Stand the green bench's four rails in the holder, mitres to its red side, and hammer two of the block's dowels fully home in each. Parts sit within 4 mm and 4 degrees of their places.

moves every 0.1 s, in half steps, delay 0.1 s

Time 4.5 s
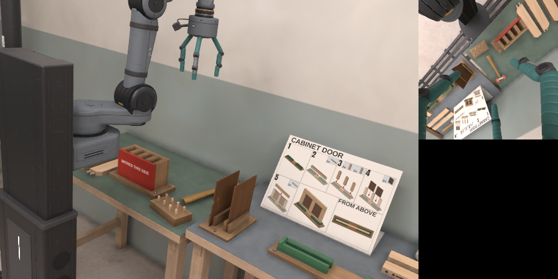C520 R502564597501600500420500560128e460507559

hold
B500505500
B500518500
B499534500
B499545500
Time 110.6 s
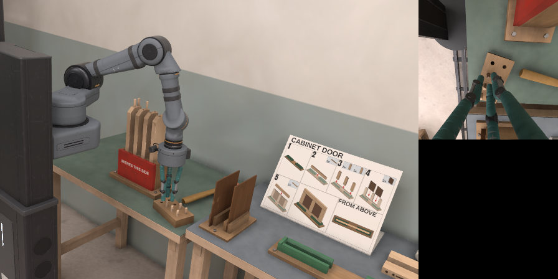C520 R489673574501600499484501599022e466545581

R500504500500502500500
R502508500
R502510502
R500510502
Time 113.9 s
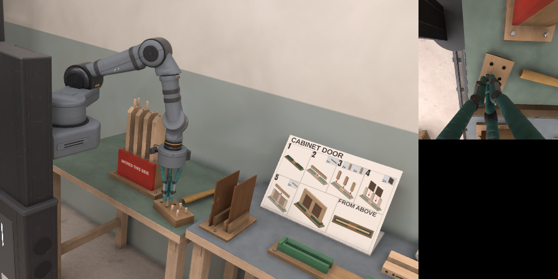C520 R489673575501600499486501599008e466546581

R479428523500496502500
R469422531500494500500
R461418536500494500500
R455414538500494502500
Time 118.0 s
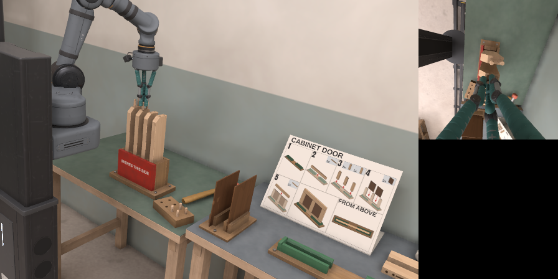C520 R452604632502600501474500597008e404509604

R508514500
R510502500
R510474496
R512444488500502500500
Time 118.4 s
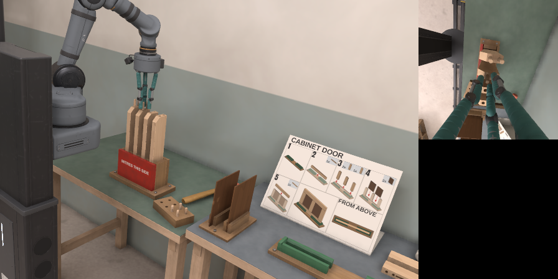C520 R454605632502600501474500596022e405510604

R527430469
R542428450500502502500
R552436442498504502500
R552450442498504502500
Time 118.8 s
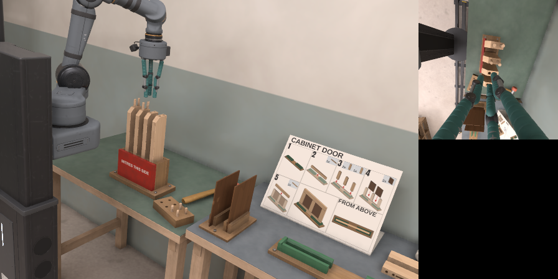C520 R460590624502600501475500597022e405508601

R548478444
R544510446500504500500
R540544450
R538570452498502500500
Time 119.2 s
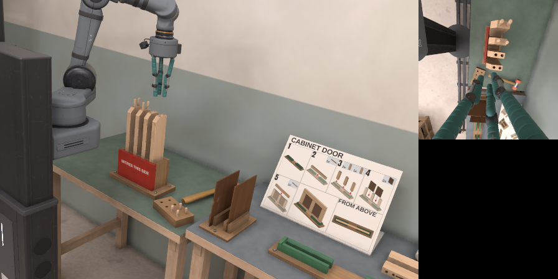C520 R470588612501600501478500598022e412508599

R536586457498502500500
R534594457e550522498
R534594459500504498500e554524494
R532596457
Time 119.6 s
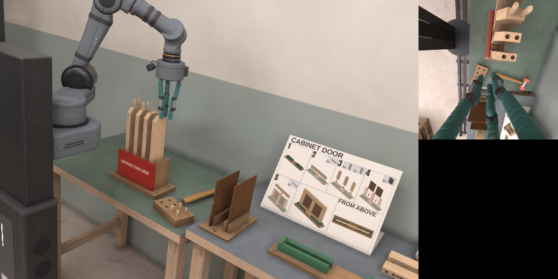C520 R478608602500600500479500598022e422511599

R536594457500502498500
R536596459500502498500
R534596459
R532594459498502498500
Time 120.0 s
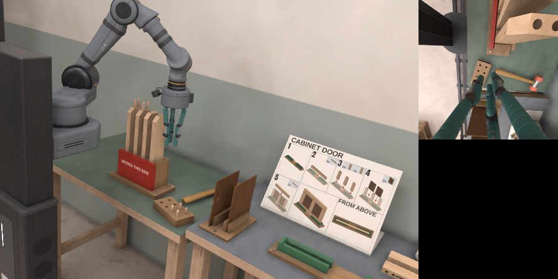C520 R486629593500600500481500598022e438517595

R534594457498504498500
R536594459
R536594459500502498500
R534596457500502498500
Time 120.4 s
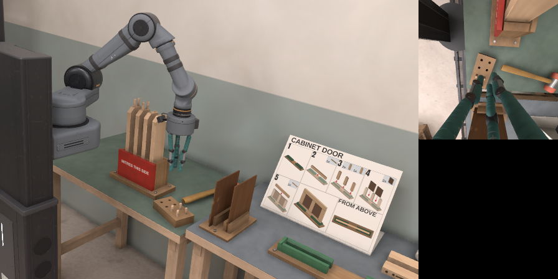C520 R493650583500600499483501599022e455529590

R534592459500502498500
R533586463500502498500
R525564473
R515540483
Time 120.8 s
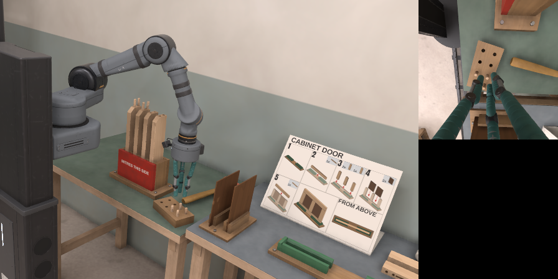C520 R500669574499600500485500599022e469544583

R508518494
R502506498
Re488504500
hold
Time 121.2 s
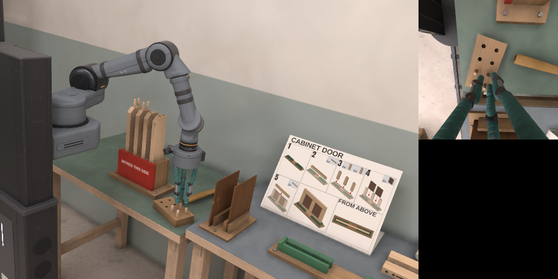C520 R502673573500600499485501599022e472548581

hold
hold
hold
R500502500
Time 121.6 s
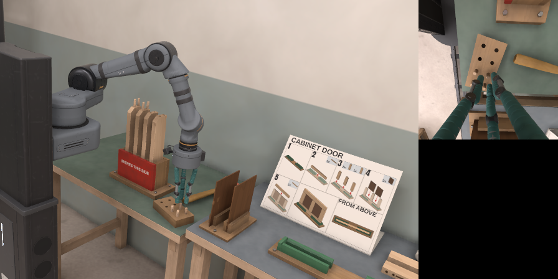C520 R502673573500600499485501599022e471549581

R498506502500502500500
R498508502
R498510502
R500510500
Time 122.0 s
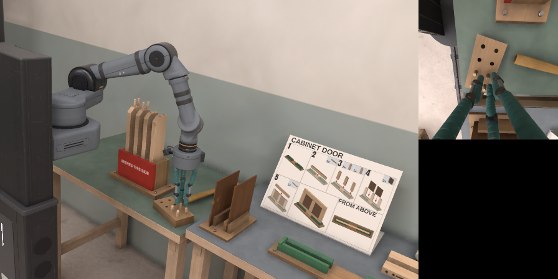C520 R501674573500600499485501599022e471550581

R500512500
R500512500
R500512500
R500510500
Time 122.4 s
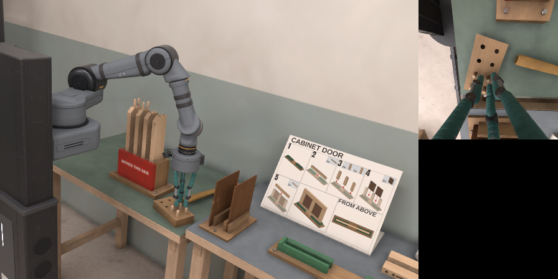C520 R501676573500600499486501599022e472552581

R500508500
R500506500
hold
hold
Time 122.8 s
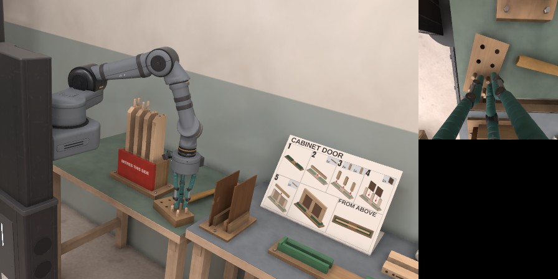C520 R501678573500600499486501599022e473553581

R500500500500500500488
hold
hold
hold
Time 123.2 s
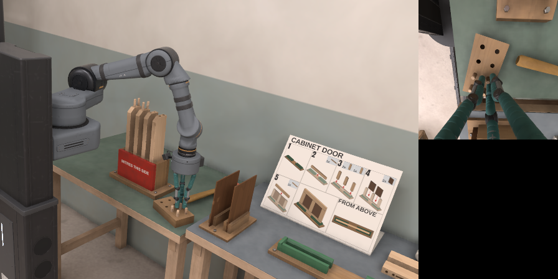C520 R501678573500600499486501599012e473553581

hold
R500502500
R500502500500500500490
R502502500
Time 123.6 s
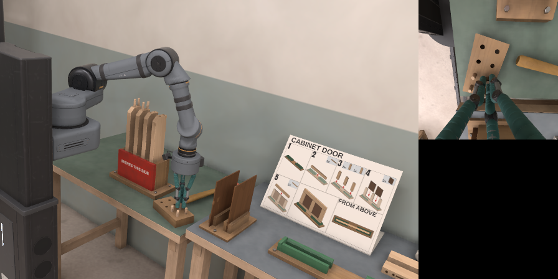C520 R501678573500600499486501599010e473553581

hold
hold
hold
hold
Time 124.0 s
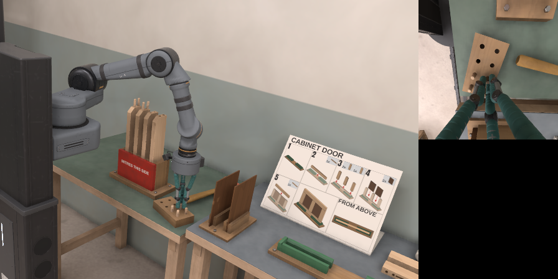C520 R502679573500600499486501599010e473554581

hold
hold
hold
hold
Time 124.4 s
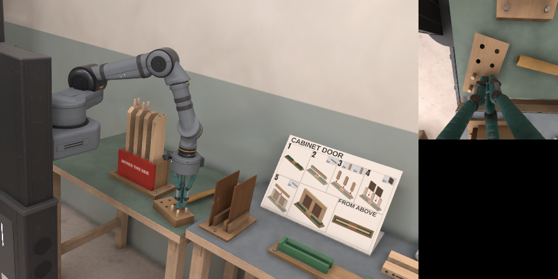C520 R501679573500600499486501599008e473554581

hold
hold
R500492502
R500480504
R500460508
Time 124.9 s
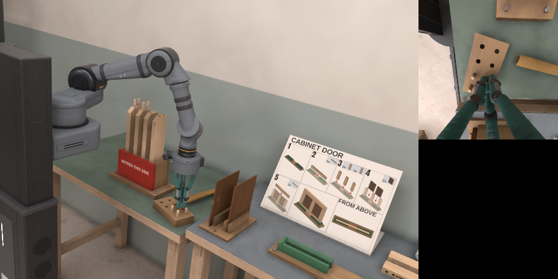C520 R502678573500600499486501599008e473553581

R498442512
R491428522500498500500
R483422533500496500500
R474414541500494500500
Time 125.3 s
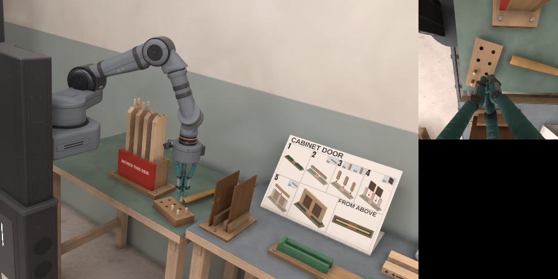C520 R501666576501600499485501599008e468544584

R468410547500492502500
R466406549500492502500
R466408549500494502500
R466408547500494502500
